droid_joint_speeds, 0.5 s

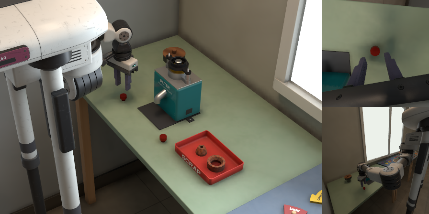R joints -103 85 102 115 100 82 -32, 547 306 72, 0 0 -100, -30 95 0, 38. Torso joints 672. Base. Camera -245 -1120 1212, 44 66 -61, 83 -55 2

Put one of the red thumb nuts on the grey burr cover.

[0.01, -0.09, 0.08, -0.05, 0.10, -0.05, 0.01, 0.65, -0.001, 0.000, 0.000, 0.000]
